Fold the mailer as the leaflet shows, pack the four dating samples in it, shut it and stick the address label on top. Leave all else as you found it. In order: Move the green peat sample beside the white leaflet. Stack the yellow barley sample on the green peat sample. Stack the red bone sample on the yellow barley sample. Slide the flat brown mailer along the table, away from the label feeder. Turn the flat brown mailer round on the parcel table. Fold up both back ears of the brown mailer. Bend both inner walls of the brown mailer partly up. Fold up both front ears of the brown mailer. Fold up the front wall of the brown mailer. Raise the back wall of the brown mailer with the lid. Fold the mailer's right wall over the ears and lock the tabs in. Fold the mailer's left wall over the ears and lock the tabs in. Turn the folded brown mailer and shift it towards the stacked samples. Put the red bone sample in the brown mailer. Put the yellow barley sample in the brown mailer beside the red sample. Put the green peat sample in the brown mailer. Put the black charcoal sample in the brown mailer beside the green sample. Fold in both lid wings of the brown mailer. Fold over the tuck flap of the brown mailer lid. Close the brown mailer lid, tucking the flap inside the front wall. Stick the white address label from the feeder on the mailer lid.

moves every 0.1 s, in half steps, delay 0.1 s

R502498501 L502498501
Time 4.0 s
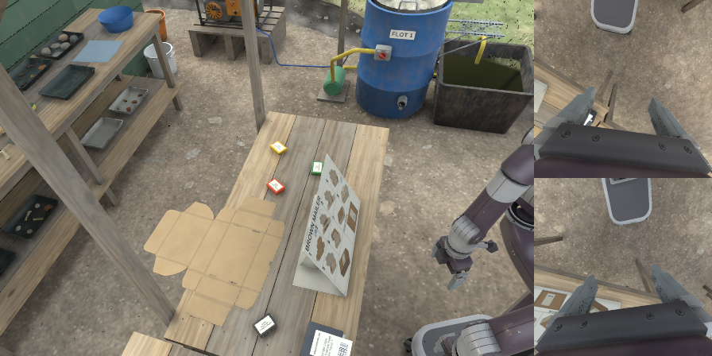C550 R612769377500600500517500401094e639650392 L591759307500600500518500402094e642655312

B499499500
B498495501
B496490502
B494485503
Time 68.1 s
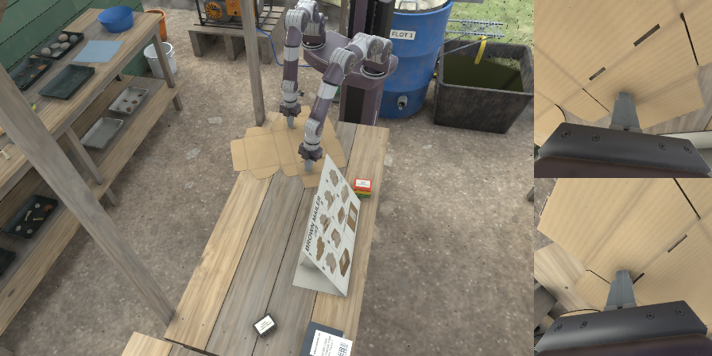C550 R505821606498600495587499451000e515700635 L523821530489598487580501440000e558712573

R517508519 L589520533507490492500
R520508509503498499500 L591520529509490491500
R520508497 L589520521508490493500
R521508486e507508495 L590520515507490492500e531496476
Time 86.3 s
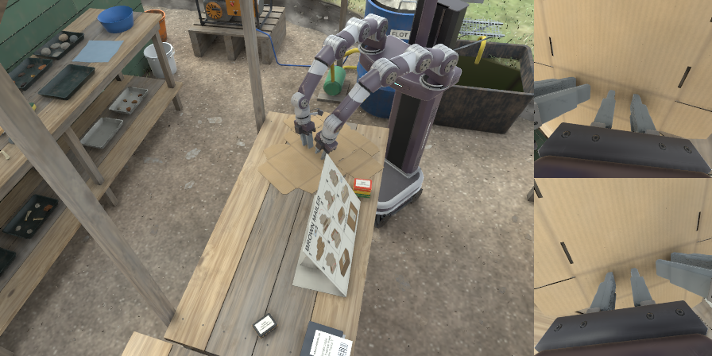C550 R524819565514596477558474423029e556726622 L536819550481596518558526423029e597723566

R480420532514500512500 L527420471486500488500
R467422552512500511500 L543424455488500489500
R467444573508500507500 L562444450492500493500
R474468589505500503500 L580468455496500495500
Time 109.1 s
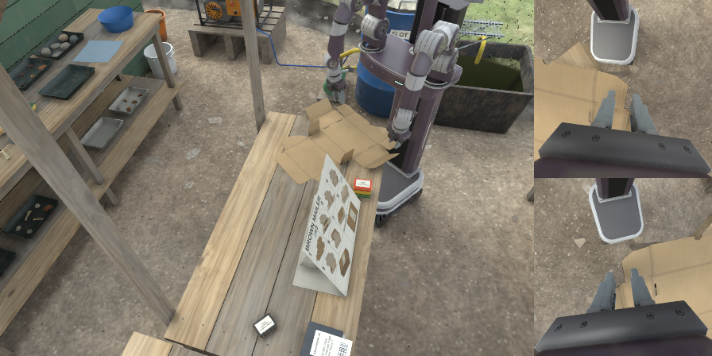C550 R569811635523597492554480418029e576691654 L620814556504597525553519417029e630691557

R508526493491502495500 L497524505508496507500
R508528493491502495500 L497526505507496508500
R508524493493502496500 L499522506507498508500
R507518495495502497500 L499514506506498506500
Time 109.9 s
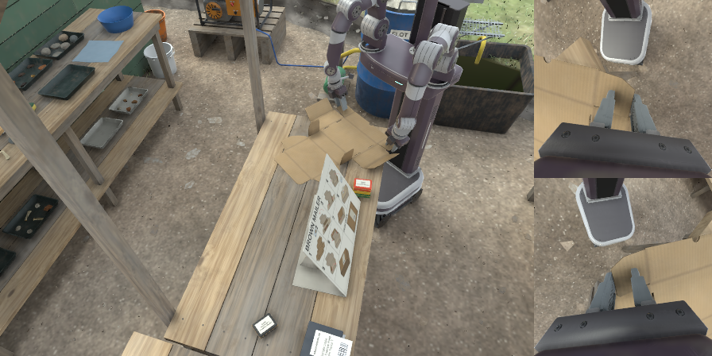C550 R572819630528595485551472419030e573700653 L618820558497595532553529420031e629699553

R512474486 L491468520
R515466481 L486462522
R517462473500500500500 L482460529498500499500
R522464469504500502500 L478464536
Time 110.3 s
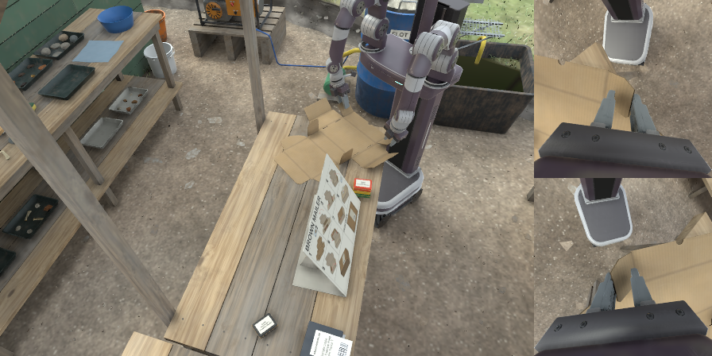C550 R575813627528595485551472419029e577695652 L616813562497595532553528420029e629693557

R527470460505500503500 L474472543496500498500
R530478453505500503500 L471478545493500496500
R533490452505500503500 L467488548495500497500
R533498452504500502500 L466498550496500498500
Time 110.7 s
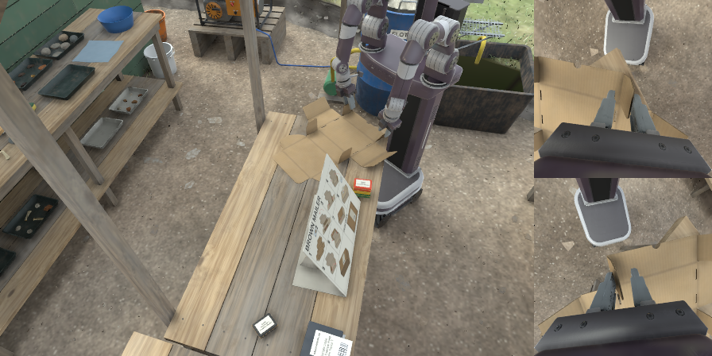C550 R580808618526596489552477418029e582690647 L610808571500596528554523419029e626687567

R534510450 L468510551
R531522451 L469522549
R528534458495500497500 L471532544505500503500
R523540467491500495500 L478540536509500505500
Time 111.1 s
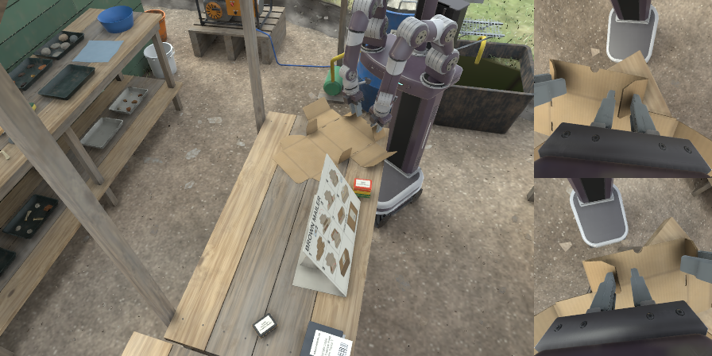C550 R587811607525596491552478418029e586692639 L602811582501596527554522419029e619688575

R516538479491500495500 L486540522
R508528490 L494528511503500504500
R501486503504502505500 L502486501496500498500
R494450511513500509500 L508446490488500493500
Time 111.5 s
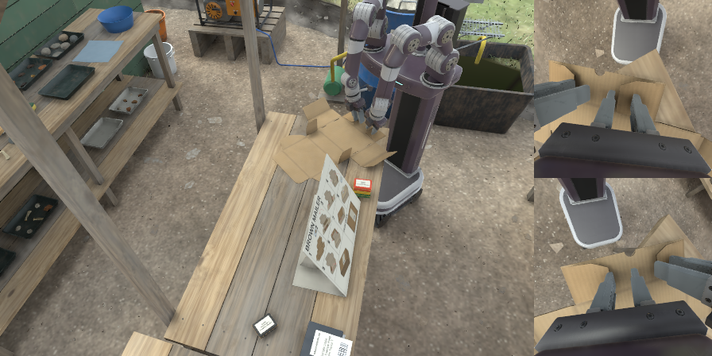C550 R590817603527596488552475418028e586699635 L600818586499596530554525420029e615696576

R479426530513500509500 L521424470485500490500
R472424546512500507500 L533424452487500491500
R488438534 L518444442
R509456509504504502500 L493470442498504499500
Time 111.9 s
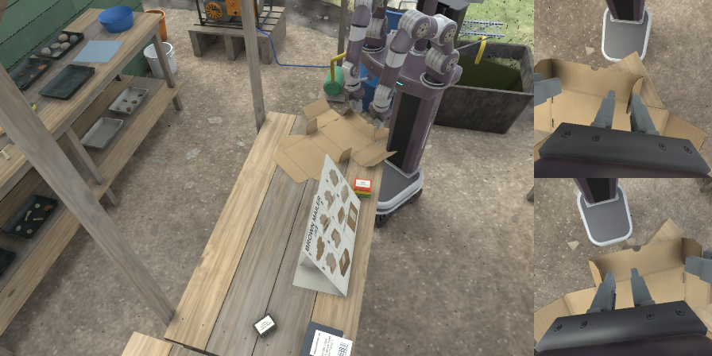C550 R586803609521598496553485416029e588687639 L604803578504598520555515418029e620682578

R524474490501528503500 L464484449497526510500
R534488484500554504537 L441490463495552522471
R537500486497566505500 L427496487495564527500
R535508490496570507500 L424504506495566529500
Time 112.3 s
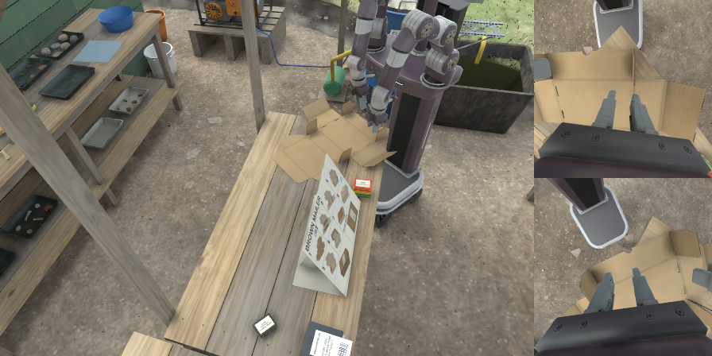C550 R591798607517598491529487405049e593681642 L594800569499598518531518406012e622681575

R528522490496572507500 L423514519496566532500
R518532487497570505500 L427522526496566532500
R508538489495570504500 L435530531494566531500
R499538493494570506500 L446536536494566531500
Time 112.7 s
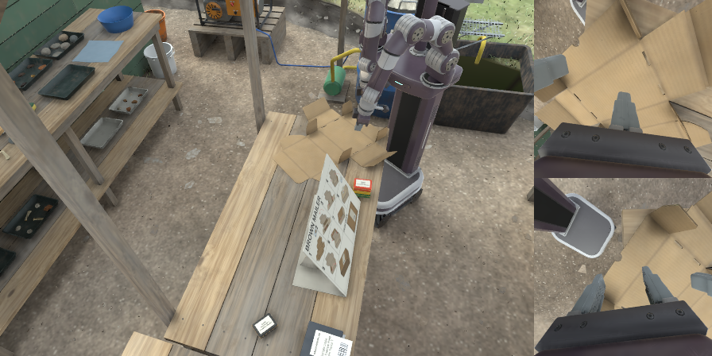C550 R596804604505599484477485404066e599682638 L578804573487597519478516404000e616686577

R494534499496572507500 L456534539496568532500
R494530503496572507500 L465530535496568532500e491542504
R493524505496570507500 L473524529496568532500
R492516507496564507500 L484518521498562529500
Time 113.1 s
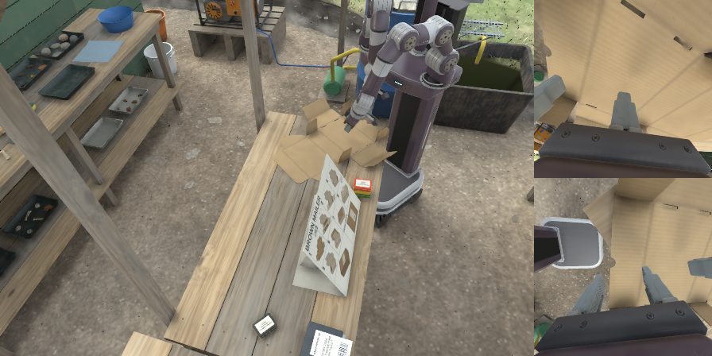C550 R595812604490598482431480430066e603689634 L569812581476594526432503427000e613696579

R496508507498540504500 L492508511498538520500
R500502504499514502500
hold
R502498501
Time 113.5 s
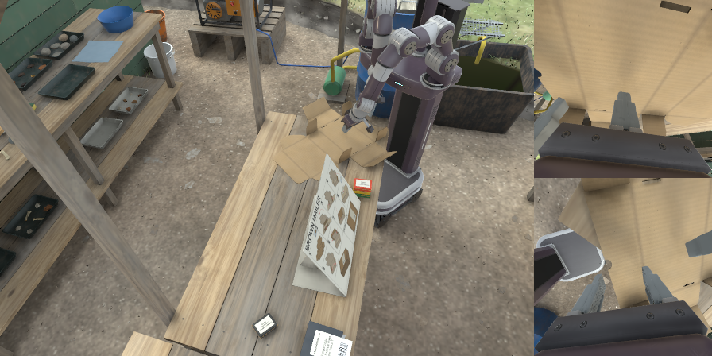C550 R594814605483597484417478449066e605691631 L567813583472591531417493445000e614700579

hold
hold
R497518510500498500500 L496516507500498500500
R491536516498496499500 L489534512500496500500
R490538518498496499500 L486538513498496499500
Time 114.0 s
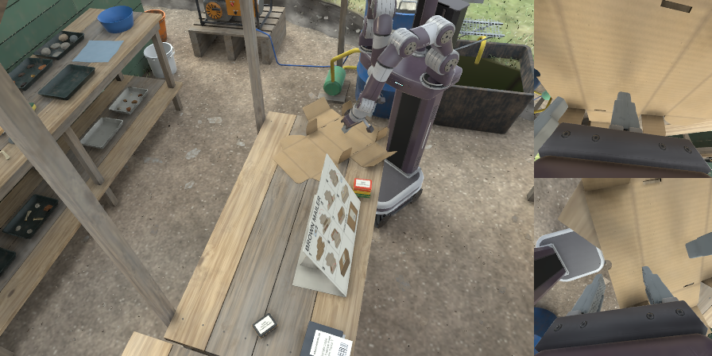C550 R594815605484597484417478448066e605692631 L567815583472591531417493444000e613702579

R490530515500496500500 L487528511498496499500
R485516503 L497516510
R482504492 L507510508
R485496490
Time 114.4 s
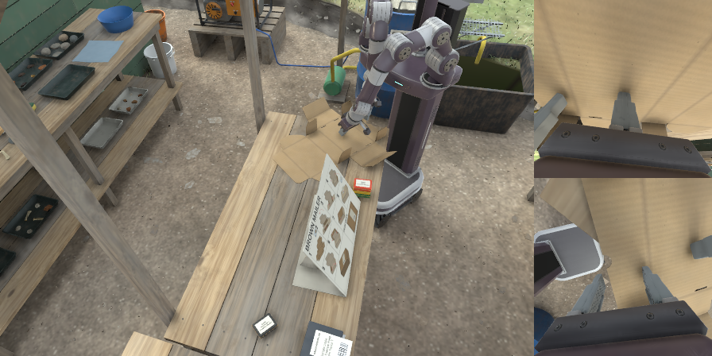C550 R591822607484597484419478446066e602699634 L564820585472591529419493442000e610706580

R491490495 L504512505
R495478497
R493468496
R493462496496500500500
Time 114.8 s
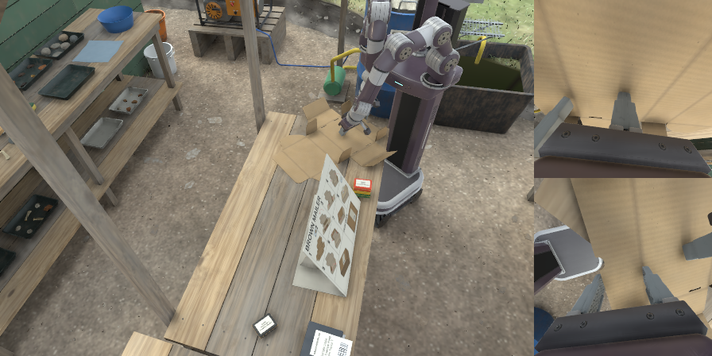C550 R589820606485598484419478446066e601697633 L564820585471591529419493442000e611707580

R493460496494500499488
R492458493493500496500
R486462488493502496478 L503514506
R482472483489502494500
